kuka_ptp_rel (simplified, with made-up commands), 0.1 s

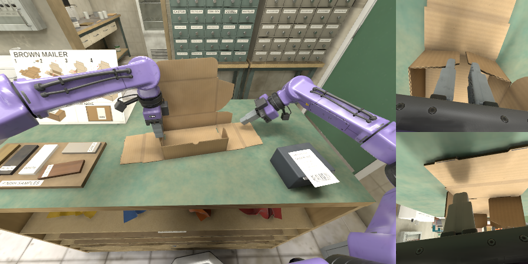R joints 104 67 79 86 -23 -82 -51, 570 -279 45, 18 67 -72, -98 11 -14, 0. L joints 127 19 62 82 -24 -99 -7, 530 64 76, 1 0 -100, 100 1 1, 23. Torso joints 614. Base. Head -9 45. Camera 129 -14 453, 70 -11 -70, -16 -99 0

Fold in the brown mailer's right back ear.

R: PTP_REL {A1 -0.57, A2 -3.47, A3 -0.02, A4 -4.65, A5 1.31, A6 -0.41, A7 -1.09}
L: PTP_REL {A1 0.04, A2 -0.01, A3 0.01, A4 0.05, A5 0.01, A6 0.00, A7 0.05}
L: GRIP(25.0)
